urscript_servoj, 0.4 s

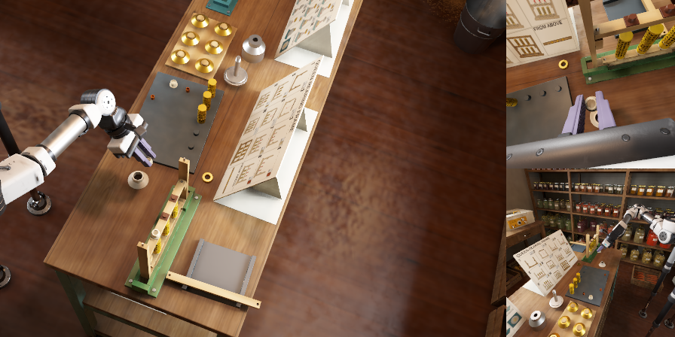R joints 56 103 -93 138 -119 76 90, 682 70 946, 57 -1 -82, -1 -100 1, 18. Torso joints 640. Base. Camera 1050 -661 2404, -6 49 -87, 94 32 12
servoj([0.9729, 1.7962, -1.6239, 2.4080, -2.0732, 1.3321, 1.5659])
rq_move(213)
set_torso([0.640])
set_base([0.000, 0.000, 0.0000])

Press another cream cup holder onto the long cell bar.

servoj([1.2202, 1.8364, -1.5232, 2.3036, -1.9276, 1.1868, 1.2405])
rq_move(233)
set_torso([0.638])
set_base([0.000, 0.000, -0.0001])
